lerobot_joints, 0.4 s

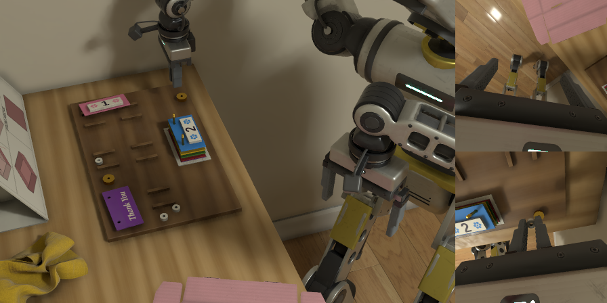R joints 32 132 -70 112 -63 53 10, 170 -564 90, 0 0 -100, -53 -85 0, 15. L joints 112 22 -85 95 -68 101 -105, 400 49 268, 0 0 -100, 0 -100 0, 110. Torso joints 352. Base. Camera 1176 400 1159, -57 -46 -68, -63 77 1
{"right_j1.pos": 31.7, "right_j2.pos": 131.6, "right_j3.pos": -70.5, "right_j4.pos": 111.9, "right_j5.pos": -62.9, "right_j6.pos": 52.6, "right_j7.pos": 10.0, "right_grip.pos": 13, "left_j1.pos": 112.0, "left_j2.pos": 22.2, "left_j3.pos": -84.9, "left_j4.pos": 94.5, "left_j5.pos": -68.3, "left_j6.pos": 101.3, "left_j7.pos": -104.5, "left_grip.pos": 100, "t1.pos": 351.9, "forward.pos": 0.0, "left.pos": 0.0, "turn_left.pos": 0.0}

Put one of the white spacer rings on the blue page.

{"right_j1.pos": 23.5, "right_j2.pos": 128.4, "right_j3.pos": -53.6, "right_j4.pos": 118.3, "right_j5.pos": -65.6, "right_j6.pos": 55.0, "right_j7.pos": 27.3, "right_grip.pos": 11, "left_j1.pos": 112.0, "left_j2.pos": 22.3, "left_j3.pos": -84.9, "left_j4.pos": 94.6, "left_j5.pos": -68.2, "left_j6.pos": 101.2, "left_j7.pos": -104.5, "left_grip.pos": 100, "t1.pos": 351.9, "forward.pos": 0.0, "left.pos": 0.0, "turn_left.pos": 0.0}
